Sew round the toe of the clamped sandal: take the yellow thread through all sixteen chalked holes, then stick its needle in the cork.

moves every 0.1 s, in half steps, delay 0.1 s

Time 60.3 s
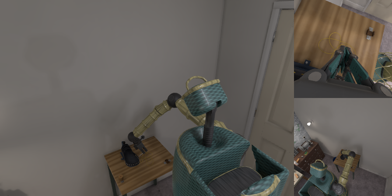C527 R480801574537590523553500415001e545666561

hold
R500500500499500502500
R498502499496500507500
R498506499494500510500
R498510499491500511500e526512518
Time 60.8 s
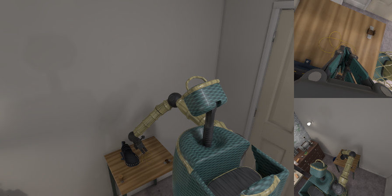C527 R479802574534592521553500415001e548666562

R497512498491500511500e528516519
R496510500493500512500
R495508497494500513500
R494506494494500510500
R494506494495500509500
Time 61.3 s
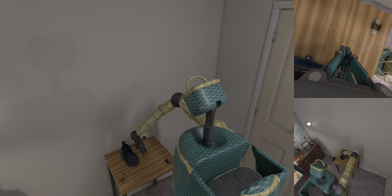C527 R478804574524596515553500415001e554669566

R491508495496500507500
R491506495496500507500
R491504495497500505500
R491502495498500503500
R491502495
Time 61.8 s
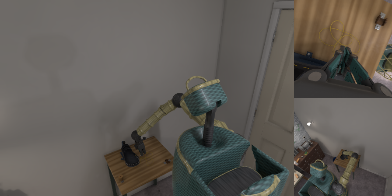C527 R476806572519597512553500415001e555670567

R491502495
R490500494
R490500494e494510499
R491500495
R491502495
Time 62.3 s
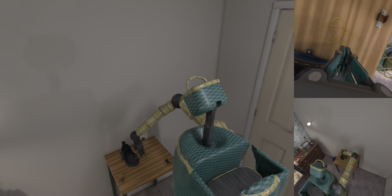C527 R473806571519597512553500415001e554672567

R490500494
R491500492
R490500494
R491502495
hold
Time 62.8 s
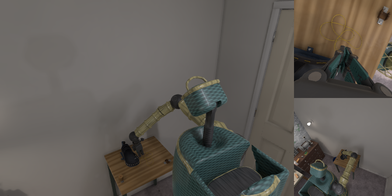C527 R471807569519597512553500415001e552672566

hold
hold
R500498500500500500510
R500500500500500500506
hold
hold
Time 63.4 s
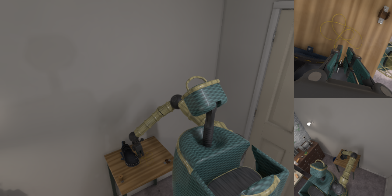C527 R471807569519598512553500415012e552672566

R500496500
R500484500
R500476500
R503472499e510484503
R503476499
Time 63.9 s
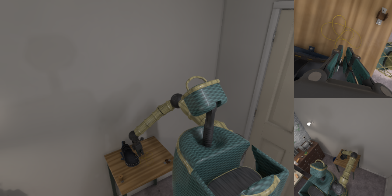C527 R471802569519598512553500415012e553669566

R502486501
R500496500
hold
hold
hold
R494498494498500503500
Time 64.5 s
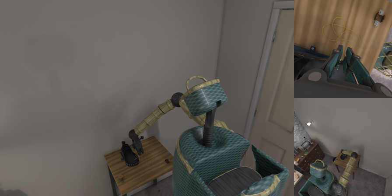C527 R471801570519598512553500415012e553668566

R486498489494500510500
R472498481489500519500
R462498474484498526500e532522520
R454498472482496529500e538532523
R452500471481496531500e542536523
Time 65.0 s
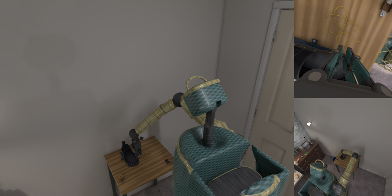C527 R465801565504600503554500416012e559672570

R461510476483498527500e531542519
R473524483486500519500e522546513
R485532493493500512500e514540508
R497534498
R503524499
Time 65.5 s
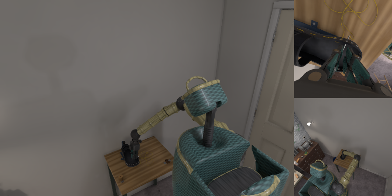C527 R457807561487599492555500416012e564682572

R502512501
R500504500
hold
R500500500500500500488
hold
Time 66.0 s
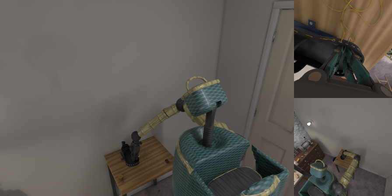C527 R457808561486599492555500416007e564683572

hold
hold
hold
hold
hold
R498498499495500504500
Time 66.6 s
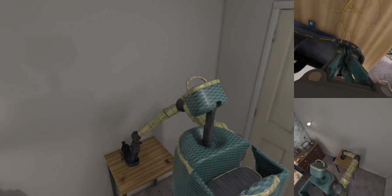C527 R457808561486599492555500416001e564683572

R497496498493500508500
R493496496492500514500
R489496491489500519500
R484498488490500517500
R479498488494500510500
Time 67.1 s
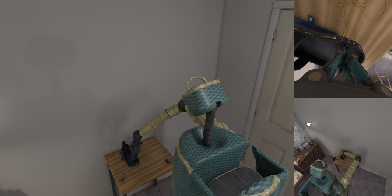C527 R455808559476596484555500416001e570687575

R473496483499502502500
R469494481504506493500e462492486
R473482483510504483500
R479474488516502474500
R498480496518500471500
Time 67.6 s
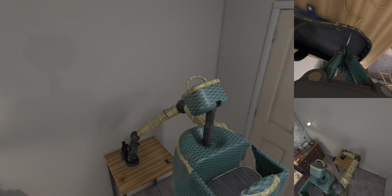C527 R449805556481597488553500415001e558682570

R517494506519500469500e444462468
R532506517519500469500e452472471
R539514521519500469500e456484473
R528516515515500479500
R513518506510500487500
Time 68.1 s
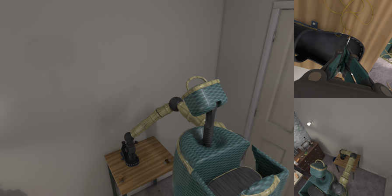C527 R455806559508600505553500415001e546676563

R505514503504500493500
R502510501502500497500
R502506501501500498500
R501502498500500500510
R501498498500500500506
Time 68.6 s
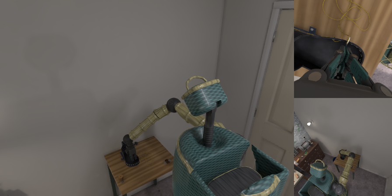C527 R456808559512599507553500415002e544677562

hold
hold
hold
R500492500502500497500
R502482501504500493500
R505470503509500485500
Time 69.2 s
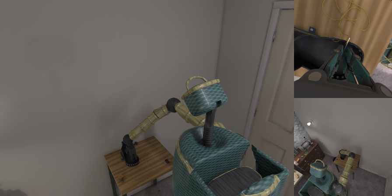C527 R456807559513599508553500415012e543675561

R510462506513500478500
R515468509517500473500e457480467
R521478512519500469500e454494465
R526486516520500468500
R526488516520500468500
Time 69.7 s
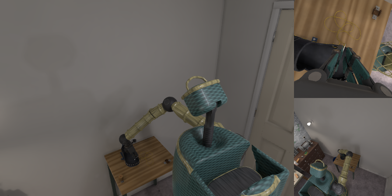C527 R460800562535591521553500415012e532671552

R524494515519500469500
R522498513517500473500e461516467
R517500510512500479500e474516477
R512502507508500486500e482512484
Re489506491
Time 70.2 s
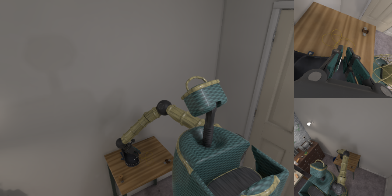C527 R466799566554577533552500415012e523673545

R503500499504500498500
hold
hold
hold
R502504501
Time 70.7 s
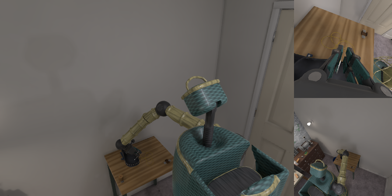C527 R466799566556575535552500415012e523673544

R506508501497500501500
R508510502
R507508504499500502500
R503506502
R500502500499500502500
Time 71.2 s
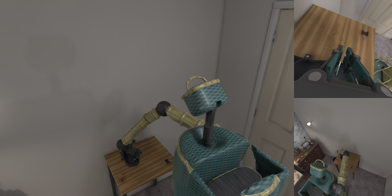C527 R468801566555576534552500415012e524674545

hold
R500500500500500500488
hold
hold
hold
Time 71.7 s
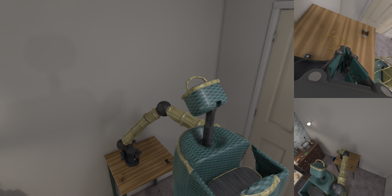C527 R467801566555577534552500415001e524674545

hold
hold
R501498498496496507500
R501496498492488514500e531478526
R501492503483478525500
R499492506476468532500
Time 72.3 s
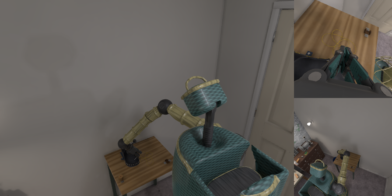C527 R467801566544583533560500420001e530670550

R492492505472458530500e581466556
R489494503474448524500e577480551
R484498500479442515500e554490535
R480500497487438511500e538492523
R479500496492436505500e524498515
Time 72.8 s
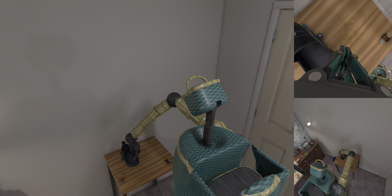C527 R463800567511595528593500462001e546664561

R479500496496434502500e515498509
R480502495497434501500e512498507
R478500494497436501500e514500508
R477500491497436501500e515502509
R478500489497436501500e515504509
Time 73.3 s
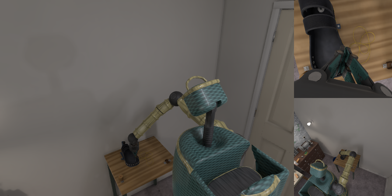C527 R457800565494596526597500522001e550664563

R478500489497436501500e515504509
R479502488498434499500e517506510
R481502486498434499500e516514512
R481502486498436499500e516516512
R482500484498436499500e514516511
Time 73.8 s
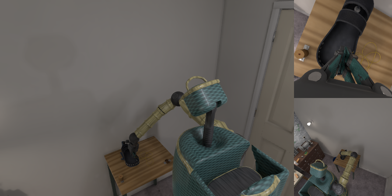C527 R452800561482597517568500574001e554666566

R483500482498436499500e514520511
R483500482499436497500e516526512
R484500481499434497500
R485500482499434497500
R486502480499436497500e514536511
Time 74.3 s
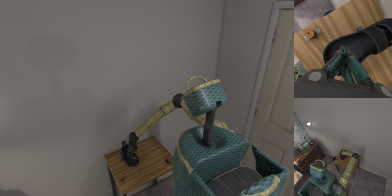C527 R448800556478597503514500599001e557672568

R489504479499434497500
R493506481498436499500
R498514485500444500500e514540508
R502520489501452503500
R503520495499466502500
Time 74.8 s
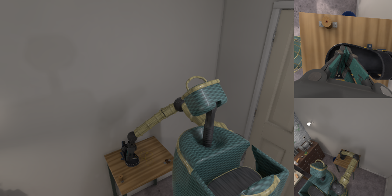C527 R447804552479597492463500593001e560683571

R503512499499482502500
R503508499500492500500
R501502498
hold
hold
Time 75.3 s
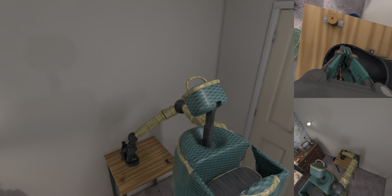C527 R447805552480597490458500591001e560686571

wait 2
R501500503
R502500504
R504502505
R507502504
R509500505
R510500503
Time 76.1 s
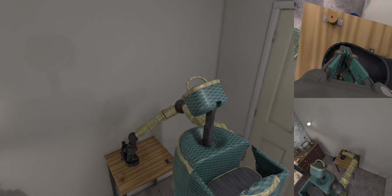C527 R448806553480597490458500591001e562685572

R510500503
R508502502
R508500502
R510502503
R510500503
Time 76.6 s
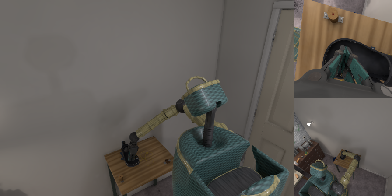C527 R451806555480597491458500591001e564685572

R510500503
R510502503
R511502505e511502505
R510502503501500498500e510502503
R510502503502500497500
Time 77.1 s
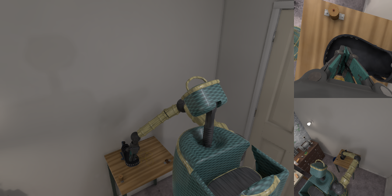C527 R454806556480598491458500591001e566685573

R510502503
R510502503501500498500
R509500505501500498500
R510502503502500497500
R510502503
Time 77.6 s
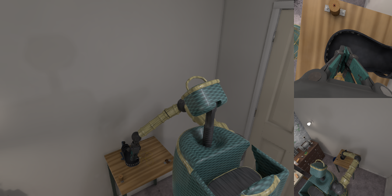C527 R456807557482598492458500591001e566684573

R508502502501500498500
R510502503499500497500
hold
hold
hold
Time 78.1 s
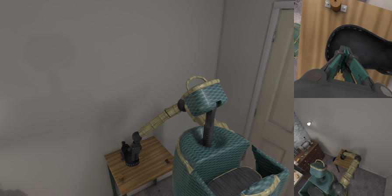C527 R458807558484598492458500591001e567683574

hold
hold
R500500500500500500510
R500500500500500500506
hold
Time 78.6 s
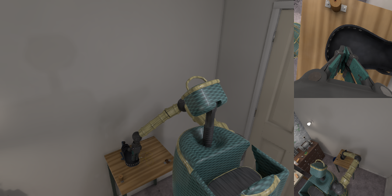C527 R458807558484598492458500591012e567683574

hold
R500492500
R498482499502500501500
R498474499e508486502
R498472499
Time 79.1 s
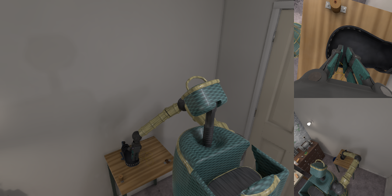C527 R458803557483598493458500591012e567681574

R498478499
hold
R498496499
hold
hold
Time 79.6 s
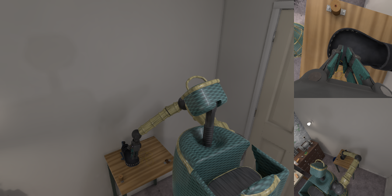C527 R457801557483598493458500591012e568679574

hold
R508500502500498500500
R518500509500496500500
R535502519500494500500
R549502527501490498500e543500514
R558504531501488498500e549500516
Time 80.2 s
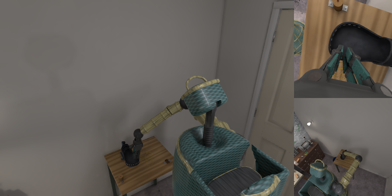C527 R464801561484598492454499589012e574679576

R559508531501488498500e552500515
R539522521501490498500e532514510
R518538509
R504542500
R498536499
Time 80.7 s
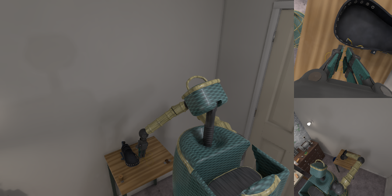C527 R473809566486599492448500585012e580683578

R498522499
R499512497
R498504499
R498502499
R500500500500498500488
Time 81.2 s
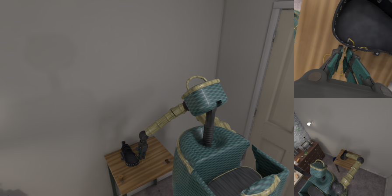C527 R473812565486599492448499585012e579685578

hold
hold
hold
hold
hold
R502498501506500490500
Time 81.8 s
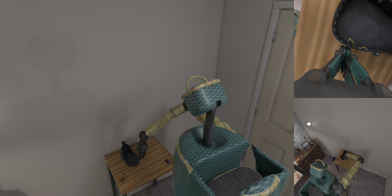C527 R473812565486599492447500585001e579685578

R503496502512500479500e451476484
R505494503517500473500
R509496505517500473500
R512496507515500476500
R515500509511500481500e464492485
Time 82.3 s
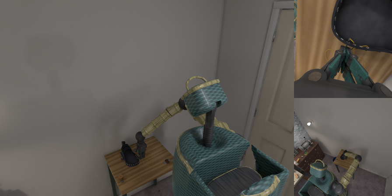C527 R474811567505600503447500585001e565678573

R516500512507500488500
R517504510504500493500
R515500509505500491500
R516498508507498488500
R524492515509496485500
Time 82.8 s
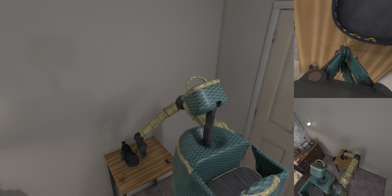C527 R479811569515598509447500585001e561676571

R537488525511496481500e488482493
R550478533513496478500e492472493
R559466538516496474500e487464490
R562444545519496469500e483450485
R560430548522494467500e482438480
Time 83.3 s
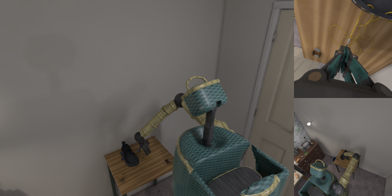C527 R491805578533592522443501582001e559667569

R548432541522494471500e480444479
R530450528517496480500
R512472514509498489500
R504490505
hold
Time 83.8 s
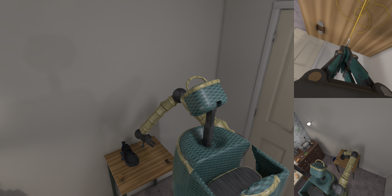C527 R500792585547581535440500580001e556658565

hold
hold
hold
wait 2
R508476510507498492500
R516446524517494484500e482462480
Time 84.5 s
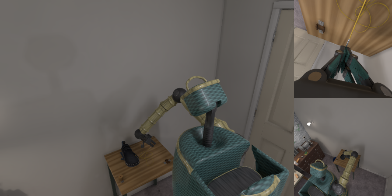C527 R501791586549579537440500580001e555657564

R519410535527490479500e475440468
R520384540534488474500e470424456
R515368544536486475500e470416449
R507366542535486477500e473414444
R498364538534484483500e480414444
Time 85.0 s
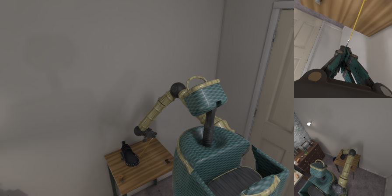C527 R505761597556554563430491571001e549637553

R493366535533482487500e489416444
R489364530531480491500e498416445
R487366529529478494500e507418446
R483366527527478498500e514418446
R481366524525478501500e521420447
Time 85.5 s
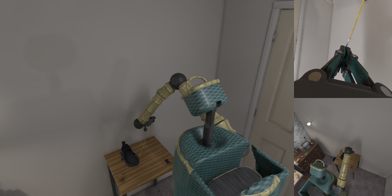C527 R502725606545530584417479552001e550614539

R479366523524476503500e528422449
R479368523525476506500e536426452
R480370521523476509500e543430456
R480368521522474511500e551432458
R479368520518474513500e558438463
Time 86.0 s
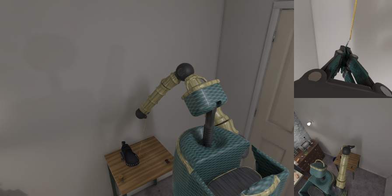C527 R496689612523514596410465527001e560594526

R480370518517474515500e560444466
R480372518516476517500e564450471
R480372518516474517500e568456476
R479370520513474517500e574460479
R480370518512474519500e575466485
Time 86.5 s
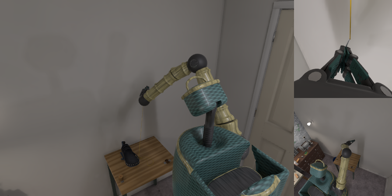C527 R490658616502503600413451503001e578581519

R481368516509474520500e576470490
R482370515509472520500e577476493
R480370514507472519500e577482497
R479374511505472519500e574490501
R480372509505470519500e572492504
